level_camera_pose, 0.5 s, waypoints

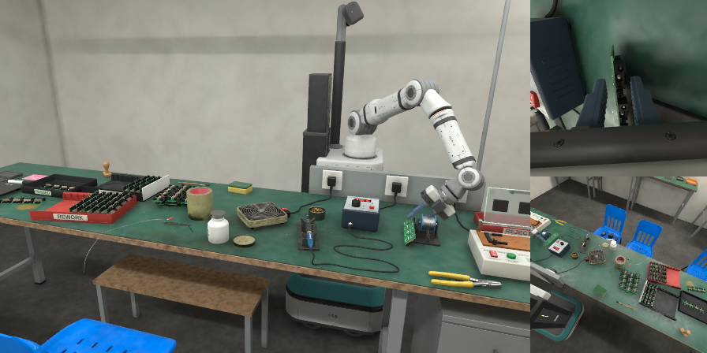R 521 532 1217, -65 73 21, 69 69 -23, 24. Base. Camera 569, 0 30 95, 100 0 0
R630633554435573521569569477024 B500500500

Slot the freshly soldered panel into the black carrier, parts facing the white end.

R630633554435573521569569477002
